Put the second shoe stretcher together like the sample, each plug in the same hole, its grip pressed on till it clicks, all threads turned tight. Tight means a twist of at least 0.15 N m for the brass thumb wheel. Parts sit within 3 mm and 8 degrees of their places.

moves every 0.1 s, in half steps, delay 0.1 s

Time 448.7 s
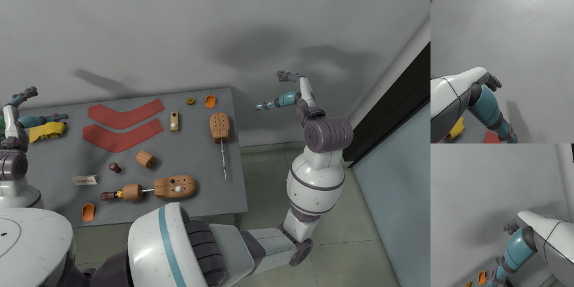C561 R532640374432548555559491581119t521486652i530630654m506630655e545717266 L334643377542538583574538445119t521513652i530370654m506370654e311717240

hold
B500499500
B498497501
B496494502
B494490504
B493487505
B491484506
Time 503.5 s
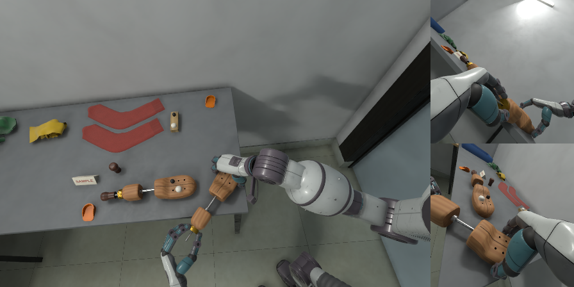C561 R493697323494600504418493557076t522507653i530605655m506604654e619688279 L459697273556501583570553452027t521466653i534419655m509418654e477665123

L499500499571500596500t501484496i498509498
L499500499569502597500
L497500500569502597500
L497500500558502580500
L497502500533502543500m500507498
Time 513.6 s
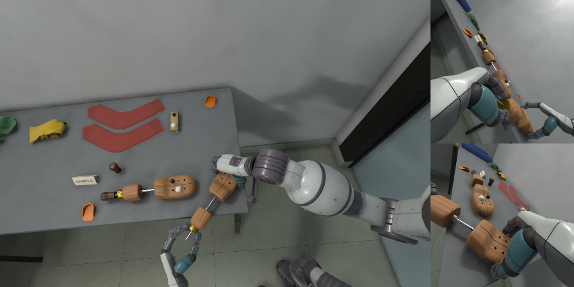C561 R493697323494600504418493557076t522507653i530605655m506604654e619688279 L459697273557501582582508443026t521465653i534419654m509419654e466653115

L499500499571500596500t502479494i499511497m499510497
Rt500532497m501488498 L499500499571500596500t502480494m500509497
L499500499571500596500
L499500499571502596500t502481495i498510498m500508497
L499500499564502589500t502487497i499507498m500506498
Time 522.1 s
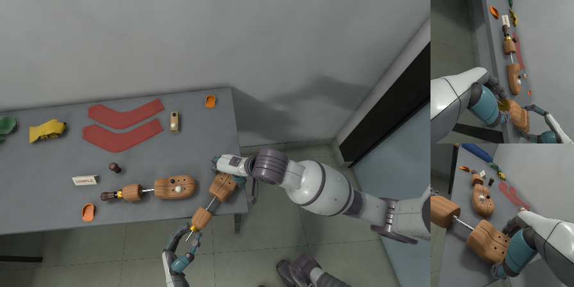C561 R493697323494600504418493556076t522507653i530605655m506604654e619688279 L460697273557498582569446451032t522469653i534417655m509417655e454642112

L499500499469500463500t500493498i499503499m500504498
L500500500490500490500t502482496i498508498m500508497
L501500501517502526500t503473492i498512496m499512495
L499498501536502554500t503475492
L499500499547500569500t502476493i498513497
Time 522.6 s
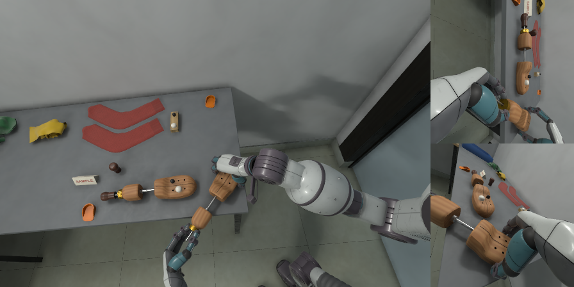C561 R493697323494600504418493556076t522507653i530605655m506604654e619688279 L460697273557500582562435457026t522465653i534419654m508419654e443633114

L499500499553498574500t502478493m500511496
L499502499557498576500t501479494i498512497
L499500499558498577500t501481495i499511497m500509497
L497500500558498577500t501483495i499510497m500508497
L497500500558498577500t501484496i499509497
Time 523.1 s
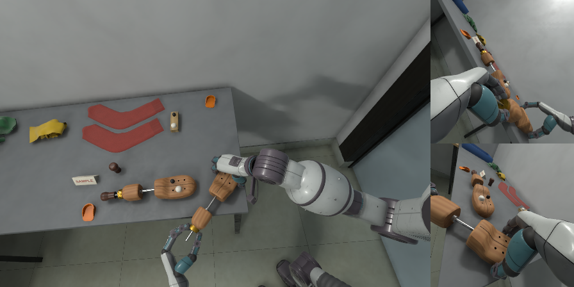C561 R493697323494600504418493556076t522507653i530605655m506604654e620688279 L460697273557501582581518444026t522465653i534419655m508419654e470656116

L499502499555500577500t501486497i499508498m500507498
L499502499554500576500t501486497i499507498
L499500499540500553500m500506498
L500500500519502523500t500487497
Lt500488497i499506498m500505498
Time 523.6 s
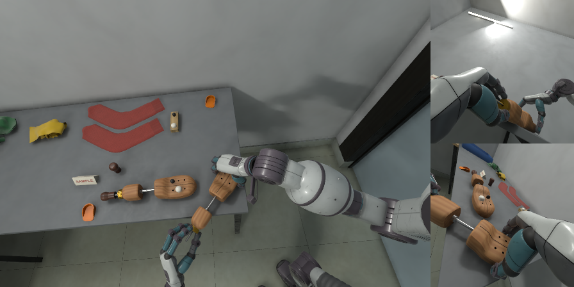C561 R493697323494600504418493556076t522507653i530605655m506604654e620688279 L459697273556500583558572461026t522466653i534419655m508419655e475667127

Lt500489497
L499500499501500501500
L499500499521500527500t501488497
L499500499543500559500t501485496i499507498m500506497
L497500500557500579500t501484496i499508498m500507497
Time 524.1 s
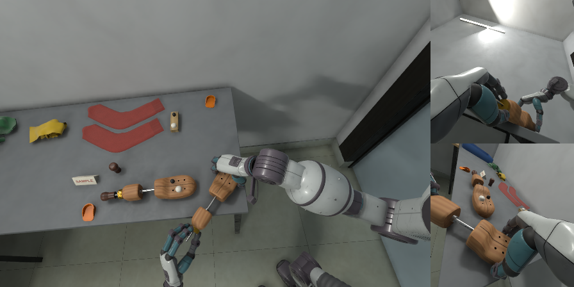C561 R493697323494600504418493556076t522507653i530605655m507604654e620688279 L460697273557500582547582468027t521466653i534419654m508419655e474668130

L499500501557500582500
L497500500542500557500t501483496
L499500499519502526500
hold
hold
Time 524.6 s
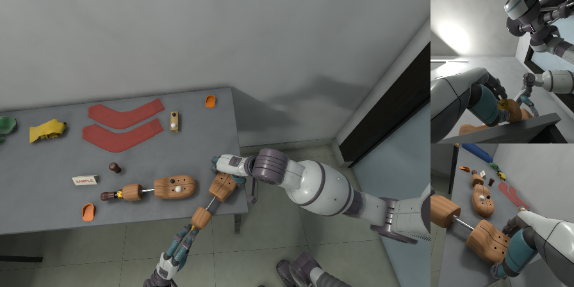C561 R493697323494600504418493556076t522507653i530605655m507604654e620688279 L460697273556500583502600499026t521466653i534419654m509419654e470674144

L499500499501502504500t501487497i499507498m500506498
L499500499501500501500t500494499i499503499m500503499
L499498499479500470500t500501500i500499500m500499500
L501498499452500433500
L500500497438500413500i500499500m500499500
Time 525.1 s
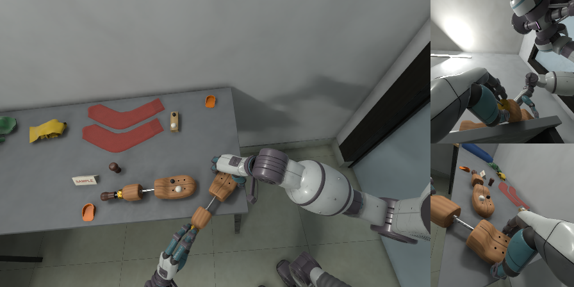C561 R493697323494600504418493556076t522507653i530605655m507604654e620688279 L459697273557500582515598489029t521468653i534418655m509418655e471674143

L500500497435500407500t501500500i500499500m500499500
L499500499435498407500t501501500i500497500m500498500
L501502499434498406500t501503500i500496500m500497500
L503502500432498407500i500497500
L501500499434498408500t500501500
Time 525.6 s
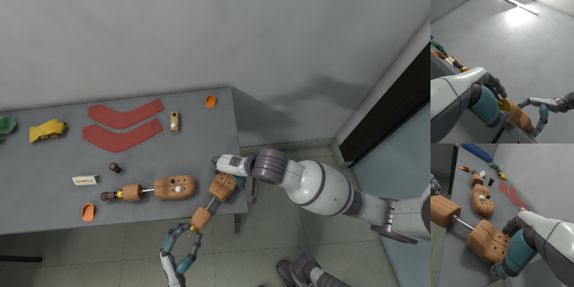C561 R493697323494600504418493556076t522507653i530605655m506604654e619688279 L459697273558499582576537447035t521470653i534415655m509415655e471661122

L501500499434498408500
L504502499434500408500t500497500i499502500m500502500
L503500500438500418500t500493500i499505500m500505500
L501500501445502428500m500505500
L501500501456502443500t500495500i500505500m500504500
